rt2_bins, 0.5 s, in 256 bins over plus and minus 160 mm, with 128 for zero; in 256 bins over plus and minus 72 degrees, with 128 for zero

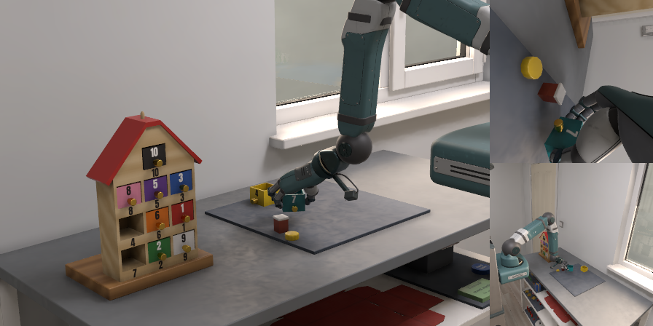R 595 109 63, 58 -39 -72, 55 83 0, 47, tips 15 15 124, 21 77 126, 4 77 125. Base. Camera -755 1270 638, 77 -58 -26, -61 -79 -3

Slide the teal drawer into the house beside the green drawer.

0 76 199 176 128 128 149 170 128 128 128 128 128 128 128 128 128 128 128 128
